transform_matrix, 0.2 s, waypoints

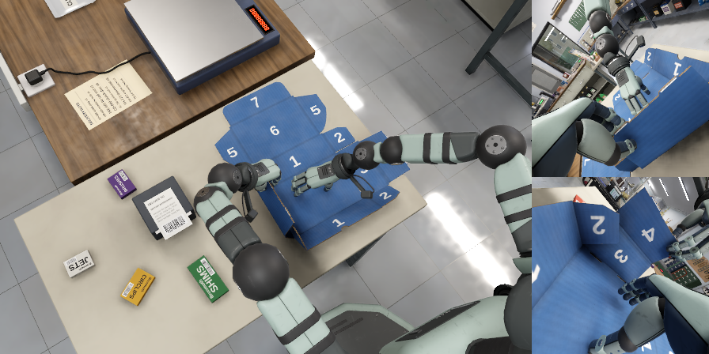R 536 4 20, 5 15 -99, 28 95 16, 74, tips 13 -4 104, 18 82 105, 3 82 105, -10 82 102. L 566 121 129, -1 -7 -100, -18 98 -7, 7, tips 12 -26 103, 18 -45 104, 2 -47 105, -11 -48 103. Base. Camera 211 340 1210, 32 -19 -93, -45 -89 3
right matrix: -0.959 0.279 0.055 0.536 0.284 0.947 0.148 0.004 -0.011 0.157 -0.987 0.020; gripper: 0.074; thumb: 0.013 -0.004 0.104; index: 0.018 0.082 0.105; middle: 0.003 0.082 0.105; ring: -0.010 0.082 0.102
left matrix: -0.984 -0.178 -0.006 0.566 -0.177 0.981 -0.075 0.121 0.019 -0.073 -0.997 0.129; gripper: 0.007; thumb: 0.012 -0.026 0.103; index: 0.018 -0.045 0.104; middle: 0.002 -0.047 0.105; ring: -0.011 -0.048 0.103
base: 0.000 0.000 0.000

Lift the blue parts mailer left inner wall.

right matrix: -0.959 0.276 0.056 0.534 0.282 0.942 0.182 0.003 -0.002 0.191 -0.982 0.000; gripper: 0.059; thumb: 0.013 0.009 0.106; index: 0.018 0.082 0.106
left matrix: -0.976 -0.214 -0.032 0.603 -0.212 0.976 -0.037 0.117 0.039 -0.030 -0.999 0.102; gripper: 0.028; thumb: 0.012 -0.015 0.104; index: 0.018 -0.056 0.105; middle: 0.003 -0.058 0.105; ring: -0.010 -0.057 0.103
